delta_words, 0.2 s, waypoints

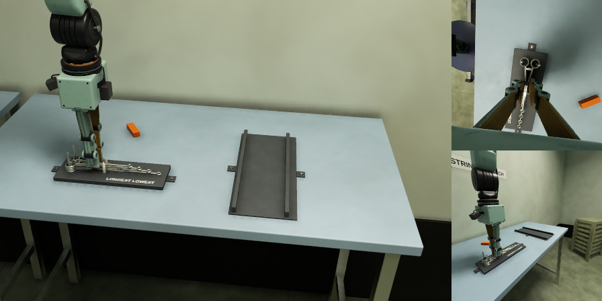R -317 696 1081, 0 100 0, 9 0 100, 15. Camera 746, 1 53 85, 100 -3 0

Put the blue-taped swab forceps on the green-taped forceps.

R right 0 open 20
